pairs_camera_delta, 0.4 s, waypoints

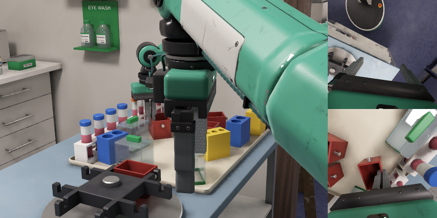R -41 34 1436, 3 96 29, -97 9 -21, 4. L 36 65 561, 2 96 28, -20 28 -94, 110. Base. Camera 1354, -2 -96 -28

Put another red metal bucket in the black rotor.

R: position x=-7 y=-81 z=-36 rotation rx=+0.0 ry=+1.1 rz=+0.2 grip=-4 | L: position x=+0 y=+0 z=+0 | base forward=+0 left=+0 turn_left=+0.0
